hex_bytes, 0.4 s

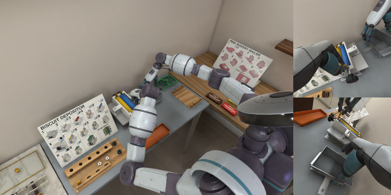R 70 1093 1145, -4 100 5, -75 1 -66, 114, tips 21 -9 153, 34 125 155, 9 125 155. L -20 1007 883, -2 100 1, 71 2 -70, 0, tips 21 -45 153, 25 -68 155, 9 -56 79. Base. Camera 2052, 3 73 68, 100 -4 0

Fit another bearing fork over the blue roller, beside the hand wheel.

8008008008008008000CC8008008008008008008008008008027E082B7358147A2FF9800800800800800800800800800800800800
